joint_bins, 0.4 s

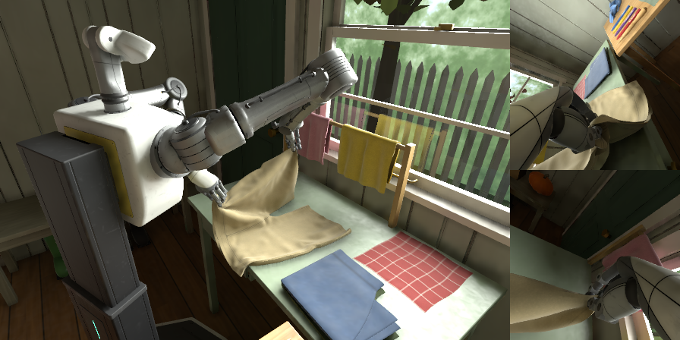R joints 106 61 -124 111 53 -28 55, 694 -206 1063, 10 -19 -98, 78 62 -4, 0, tips 19 53 131, 28 63 137, 5 58 134, -11 54 131. L joints 90 25 -126 143 -10 -61 72, 317 -79 968, 40 -11 -91, 11 99 -7, 0, tips 20 -56 129, 23 -68 137, 5 -59 133, -11 -57 132. Torso joints 797. Base. Camera -407 -726 1598, 74 49 -46, 54 -84 -2

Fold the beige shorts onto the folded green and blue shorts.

126 166 124 146 111 138 119 0 128 128 128 128 128 128 128 128 128 128 128 128 149 103 136 121 148 137 112 0 128 128 128 128 128 128 128 128 128 128 128 128 128 128 128 128
